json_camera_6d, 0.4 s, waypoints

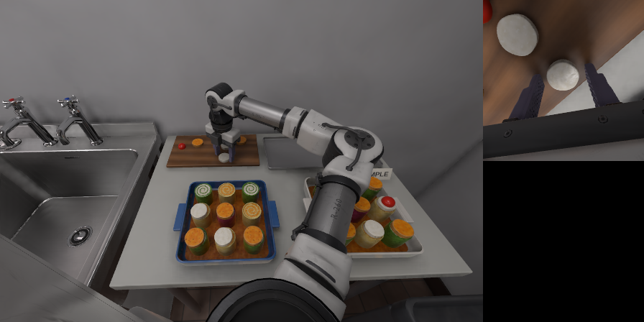R -62 -23 697, 0 71 71, 83 40 -39, 55. Base. Head 22 45. Camera 509, 0 -71 -71
{"arm": {"position": [-0.062, -0.023, 0.697], "rotation": [0.559, -0.584, 0.589, 0.829, 0.397, -0.394], "gripper": 0.055}, "base": [0.000, 0.000, 0.000], "head": [0.384, 0.786]}

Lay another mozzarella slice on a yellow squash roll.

{"arm": {"position": [-0.063, -0.019, 0.701], "rotation": [0.551, -0.588, 0.592, 0.834, 0.392, -0.388], "gripper": 0.049}, "base": [0.000, 0.000, 0.000], "head": [0.383, 0.786]}
